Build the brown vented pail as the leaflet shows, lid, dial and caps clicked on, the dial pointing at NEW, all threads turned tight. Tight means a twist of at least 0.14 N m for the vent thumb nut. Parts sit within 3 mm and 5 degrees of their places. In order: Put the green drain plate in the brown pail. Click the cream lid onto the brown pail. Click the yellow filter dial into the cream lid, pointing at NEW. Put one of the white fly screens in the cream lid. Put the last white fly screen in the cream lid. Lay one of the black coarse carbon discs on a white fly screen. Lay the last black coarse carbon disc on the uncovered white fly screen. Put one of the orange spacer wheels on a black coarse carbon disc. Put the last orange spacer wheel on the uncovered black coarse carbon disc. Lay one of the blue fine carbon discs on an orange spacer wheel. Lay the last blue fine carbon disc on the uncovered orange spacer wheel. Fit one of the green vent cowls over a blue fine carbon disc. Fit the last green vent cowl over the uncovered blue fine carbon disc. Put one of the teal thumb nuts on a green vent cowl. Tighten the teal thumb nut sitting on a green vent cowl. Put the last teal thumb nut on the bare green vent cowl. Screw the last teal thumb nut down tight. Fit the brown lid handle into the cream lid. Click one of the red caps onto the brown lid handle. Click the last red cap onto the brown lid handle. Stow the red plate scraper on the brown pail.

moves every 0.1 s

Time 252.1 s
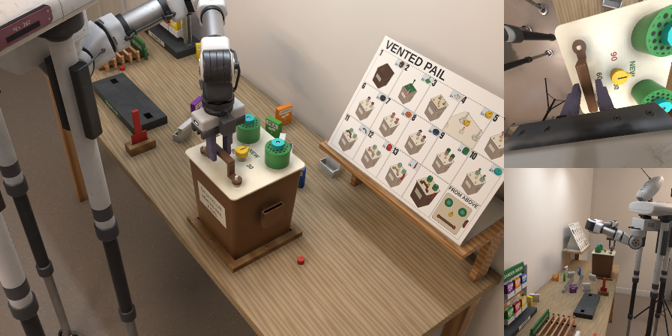C541 R484709502501600501580499560028e464650589

hold
hold
R500492500
R500481500
R499476505
R497476512
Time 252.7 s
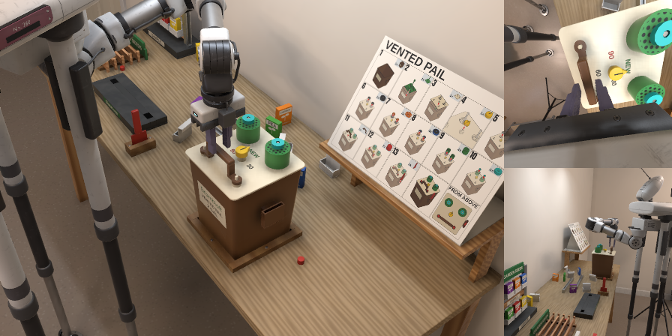C541 R484703503501600501580499560028e463647589

R494482524
R491490535
R487497547500501500500e468510540
R484500556
R482504561
